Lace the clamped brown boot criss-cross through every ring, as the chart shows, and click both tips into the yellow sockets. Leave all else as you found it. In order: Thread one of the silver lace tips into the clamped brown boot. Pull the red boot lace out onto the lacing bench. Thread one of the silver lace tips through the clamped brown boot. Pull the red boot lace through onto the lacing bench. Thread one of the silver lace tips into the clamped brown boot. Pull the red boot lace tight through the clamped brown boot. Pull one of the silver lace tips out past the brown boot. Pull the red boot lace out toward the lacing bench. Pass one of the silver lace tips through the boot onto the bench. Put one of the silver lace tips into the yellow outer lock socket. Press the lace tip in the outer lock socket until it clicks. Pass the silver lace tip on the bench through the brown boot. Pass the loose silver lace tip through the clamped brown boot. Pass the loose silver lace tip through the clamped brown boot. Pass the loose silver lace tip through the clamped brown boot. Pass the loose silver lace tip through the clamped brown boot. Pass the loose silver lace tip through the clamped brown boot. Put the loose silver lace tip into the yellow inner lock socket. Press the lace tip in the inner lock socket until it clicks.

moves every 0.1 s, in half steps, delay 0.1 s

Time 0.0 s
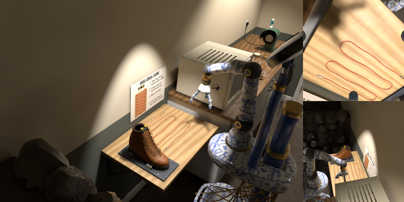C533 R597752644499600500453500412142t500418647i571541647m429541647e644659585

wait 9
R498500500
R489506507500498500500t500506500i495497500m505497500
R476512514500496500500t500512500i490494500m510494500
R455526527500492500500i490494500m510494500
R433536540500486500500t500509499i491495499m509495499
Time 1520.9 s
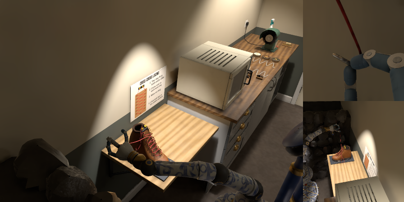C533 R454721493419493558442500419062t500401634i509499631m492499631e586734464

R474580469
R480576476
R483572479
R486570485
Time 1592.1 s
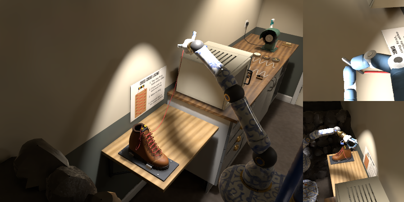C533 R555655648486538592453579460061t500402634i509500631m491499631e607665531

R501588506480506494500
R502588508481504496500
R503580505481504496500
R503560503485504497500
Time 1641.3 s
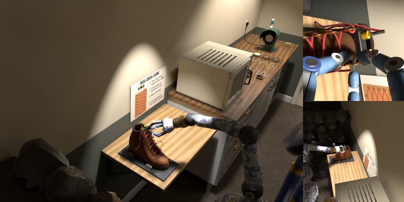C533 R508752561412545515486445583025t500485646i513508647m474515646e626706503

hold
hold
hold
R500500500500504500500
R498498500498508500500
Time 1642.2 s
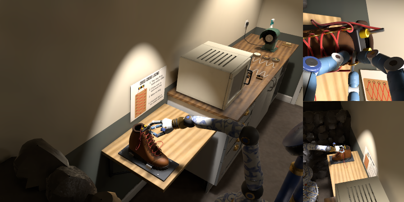C533 R508752561414546521492446584025t500485646i513508647m474515646e626706501

R496502501503510495500
R498500500503510495500
hold
hold
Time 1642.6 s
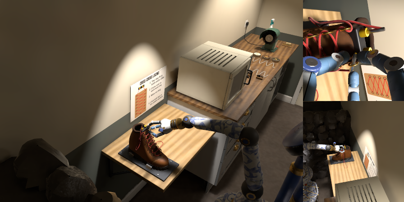C533 R507752561417548528496445583025t500485646i513508647m474515646e625706499

R500500500
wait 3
R500498500
hold
hold
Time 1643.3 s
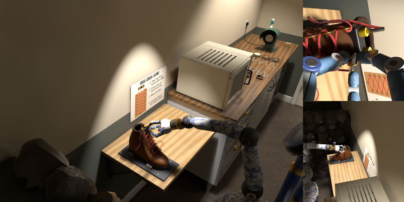C533 R507752561417549529496445583025t500485646i513508647m474515646e625706499

hold
Rt500506500i496497500
hold
Ri496497500
hold
Rt500502500i496498499
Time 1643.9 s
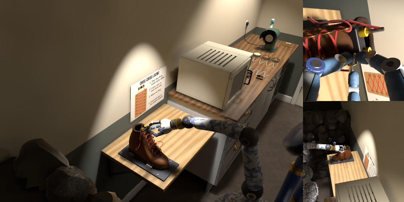C533 R507752561417549529496445583019t500489647i511506647m474515646e625706499

Rt500503499i494497498
Rt500504499i494496498
Rt500504498i494496497
Rt500505498i494495497
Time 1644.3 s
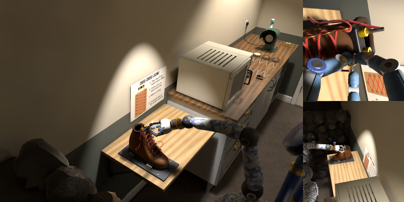C533 R507752561417549529496445583018t500490647i509506647m474515647e625706499

Ri495494496
hold
hold
Rt500500499i501498499m497502500
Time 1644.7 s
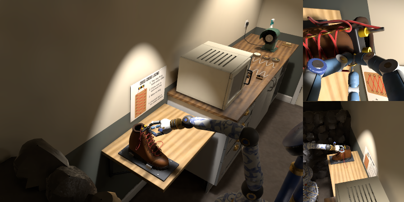C533 R507752561417549529496445583018t500490647i508506647m474515647e625706499

Rm496502500
Ri501497499m496502500
Rt500501499i500496498m499500500
Rt500502499i498496498m501499500
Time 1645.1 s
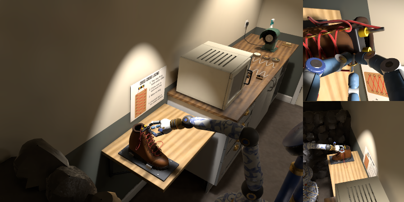C533 R507752561417549529496445583022t500489647i510505647m471517647e625706499

Rt500503499i496496498
hold
hold
hold
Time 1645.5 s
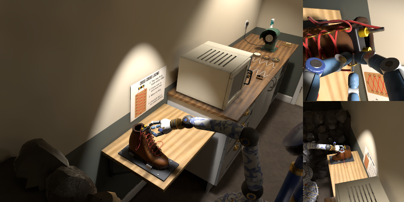C533 R507752561417549529496445583020t500489647i510504646m471516647e625706499

R498500499504498499500
R498500499507496496500
R498500499509494494500
R496500501509494494500
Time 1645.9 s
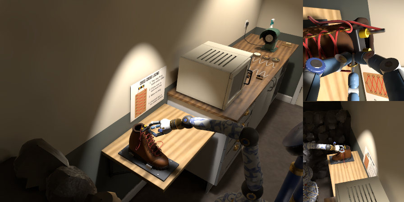C533 R507752561418549529495443582020t500489647i510504647m472516647e625706499

hold
hold
hold
hold
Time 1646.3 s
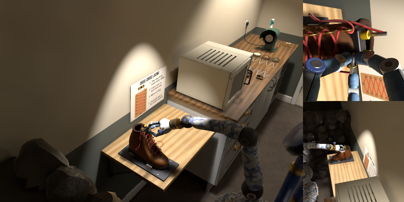C533 R506752561418550528491440579020t500489647i509504647m472516647e624706499

Rt500502500i498501500m505497500
Rt500503500
Rt500504499i497501500
R500500500t500505498m506497499
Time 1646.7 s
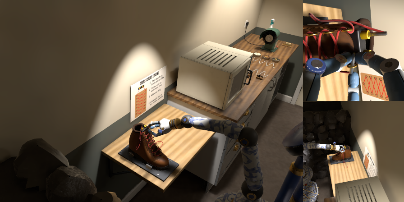C533 R506752561418550529491440579019t500489647i509506647m473515647e624706499

Rt500505497i496498498m507497499
Ri496497498m508497499
hold
hold
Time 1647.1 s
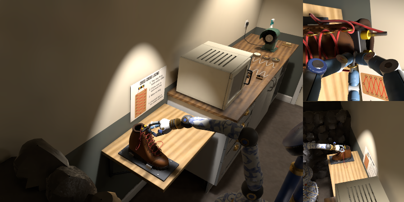C533 R506752561418550528491440579015t500491647i508507647m477514647e624706499

hold
hold
hold
hold
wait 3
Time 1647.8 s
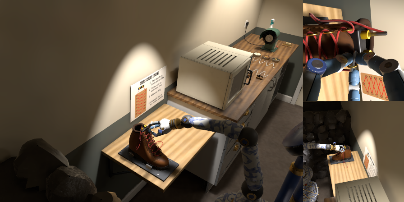C533 R506752561418550529491440579015t500491646i508506647m478514647e624706499

hold
hold
hold
Rt500499500i500498499m498501500
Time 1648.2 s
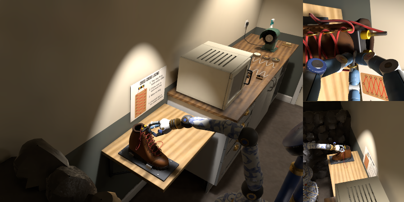C533 R506752561418550529491440579015t500491646i508506647m478514647e624706499

Ri500496498m496502500
Ri501495498m495503500
Rt500501500i500494498m497502500
Rt500503500i499495498m501500500
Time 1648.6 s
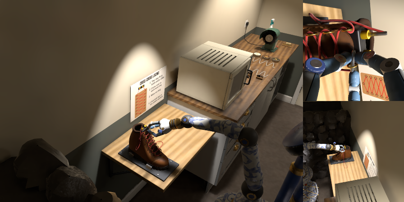C533 R506752561418550529491440579019t500488647i510504646m475516647e624706499

Rt500505499i497497499m502499500
hold
R500500500
hold
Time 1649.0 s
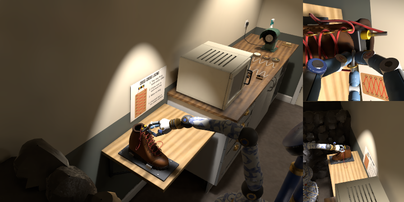C533 R506752561418550528491440579018t500489648i510504647m476515647e624706499

hold
R500500500498504500500
R502502500498508500500
R502502500496508501500
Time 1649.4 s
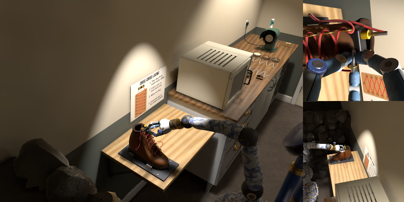C533 R506752561418550530493441580017t500489648i510505647m476515647e624706499

R501502498496508501500
R502502500496510501500
R501500498496508501500
R500500500
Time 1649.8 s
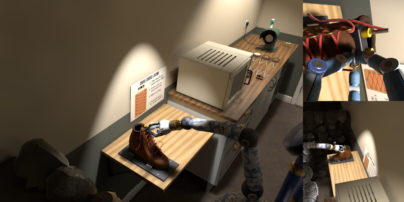C533 R507753561420550533498443582017t500490648i510505647m476515647e624706498

R500500500500502500500
R500500500500502500500
hold
hold
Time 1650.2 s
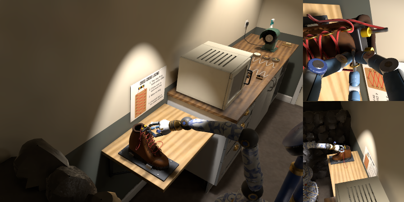C533 R507753561421550534500443582017t500490647i510505647m476515647e624706497

hold
Rt500500499i498500499m504496499
Rt500500498i497500498
Rt500501497i495500498
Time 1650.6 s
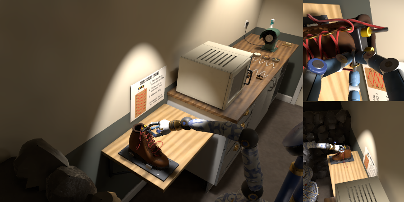C533 R507753561421550534500443582017t500490647i510505647m477514647e624706497

Ri494499497m503497499
Rt500503498i494498497m505495499
Rt500503500i494497497m505495499
Rt500505500i494496497
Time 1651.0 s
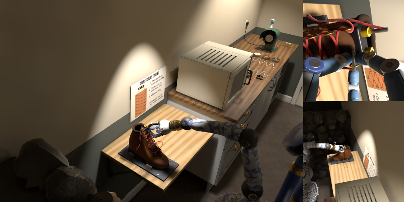C533 R507753561421550534500443582015t500490645i509506647m479512647e624706497

hold
hold
Rt500499500i499499500m502500499
Ri499498500m503499498
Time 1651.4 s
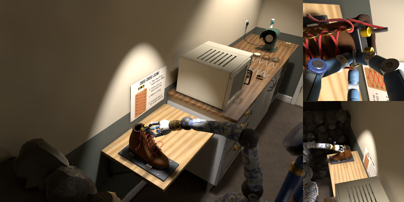C533 R507753561421550534500443582014t500491647i509506647m479512648e624706497

Ri498496499m507496498
Rt500500499i497496498m505497500
Rt500501499i495495497
Rt500503498i494496496
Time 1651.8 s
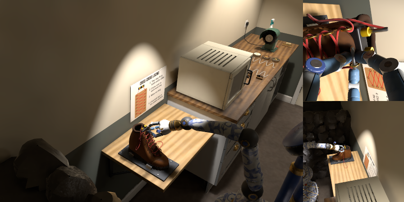C533 R507753561421550534500443582013t500488647i510504647m482511647e624706497

Rt500505499i493498496
Rt500506499i492499496
Rt500507499i492500496
hold
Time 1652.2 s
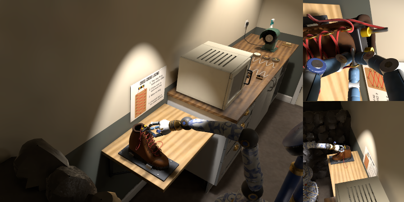C533 R507753561421550534500443582012t500490647i509505647m482511648e624706497

hold
hold
Rt500498499i500497500m495503500
Rt500496498i500495500m496502499
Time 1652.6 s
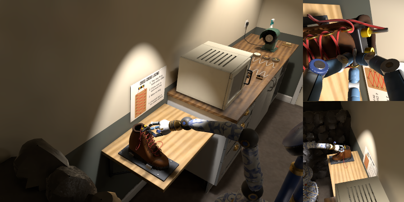C533 R507753561421550534500443582012t500491647i509507647m481512648e624706497

Ri500493500m496502499
Rt500498498i498493499m494503500
Rt500501499i497495498m493504501
Rt500505500i495498497m492505501
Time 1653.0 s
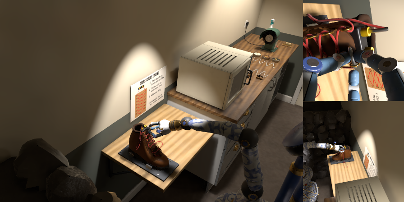C533 R507753561421550534500443582019t500486646i510502648m476515648e624706497

Rt500506500i493501497m492505501
hold
hold
Rt500501500i500499499
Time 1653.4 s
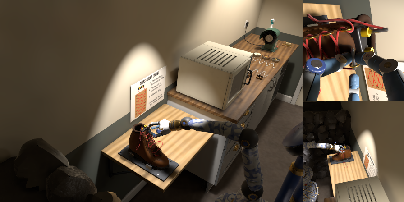C533 R507753561421550534500443582023t500490647i508506647m467520649e624706497

hold
R500500498t500501500i500498498
R497498495t500502499i499497498
R496498491t500503499i498496498
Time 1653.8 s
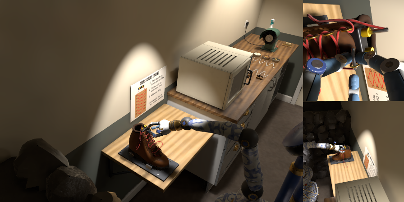C533 R507753561421550534500443582025t500489647i510506647m467520649e624706497

R495496489t500503498i497495498
R495496489i495495498
R499494488
R505492486
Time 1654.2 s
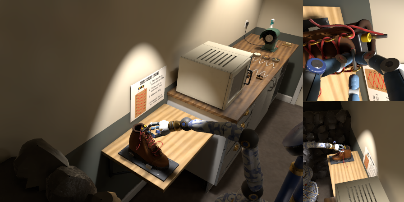C533 R506752559421550534500443582024t500490646i509505647m467520649e624706496

R511490487
R513490487
R514490489
R510492491
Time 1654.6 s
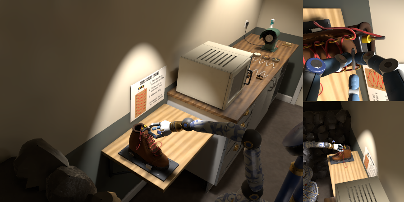C533 R508750556421550534500443582024t500489647i509505647m467520649e627705494

hold
hold
hold
hold
R500494502496504501500
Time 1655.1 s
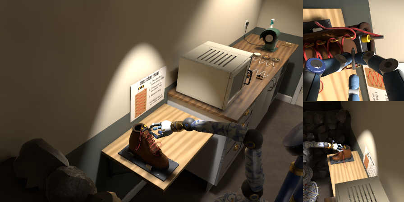C533 R509750555421550534500443582024t500489647i509505647m467520649e628705494

R501484504492510502500
R501472506486520503500
R500462508479530507500
R499456513474536512500
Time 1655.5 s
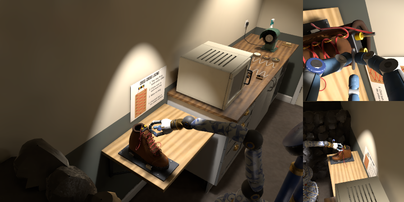C533 R509746556423552538509450586024t500489647i509505647m467520649e628705493

R498456517472538519500
R495462524466538531500
R490470527462538540500
R489474531461536544500
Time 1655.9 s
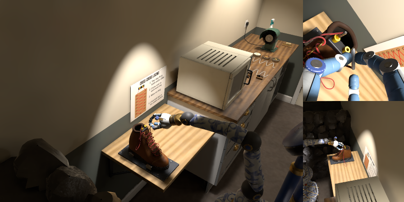C533 R509737560426549546538475589024t500489647i509505647m467520649e625705490

R488474529463534545500
R490476529465530543500
R489482523470524538500
R494486518480516527500
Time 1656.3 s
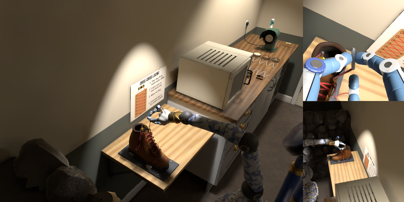C533 R506732566424540551560513579024t500489647i509505647m467520649e622706489

R496492509488510517500
R499496504
hold
R500498500500500500500
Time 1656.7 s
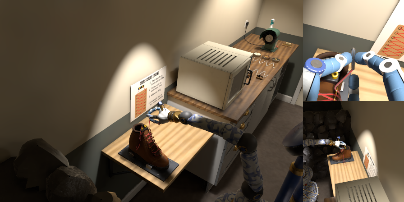C533 R505731568423536553563526573024t500489647i509505647m467520649e620707489

R500500500
R500500500
R500494500
R500486500e497488497
R500476500e497474497
R500466500e500462498
